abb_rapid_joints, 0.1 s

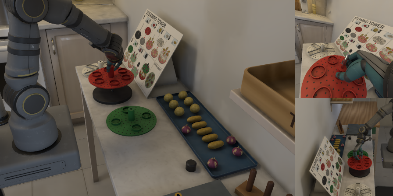R joints -23 5 0 126 68 34 -60, 371 266 124, -28 37 -88, 78 62 1, 16, tips 14 23 104, 18 52 105, 3 52 105. Torso joints 524. Base. Camera 145 -779 639, 29 80 -53, 94 -34 1
MoveAbsJ [-22.5,4.9,0.3,126.2,67.9,34.2,-59.9], vmax, fine, tool0;
g_MoveTo 16.1;
Set_thumb [13.9,23.3,104.4];
Set_index [17.8,52.1,105.1];
Set_middle [3.5,52.1,104.6];
Set_torso [523.6];
Set_base [0.0,0.0,0.0];

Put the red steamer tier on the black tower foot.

MoveAbsJ [-21.5,10.7,1.5,128.2,79.3,31.6,-73.6], vmax, fine, tool0;
g_MoveTo 1.3;
Set_thumb [15.8,37.5,100.3];
Set_index [17.2,43.0,102.2];
Set_middle [3.5,47.2,102.7];
Set_base [0.0,-0.1,0.0];
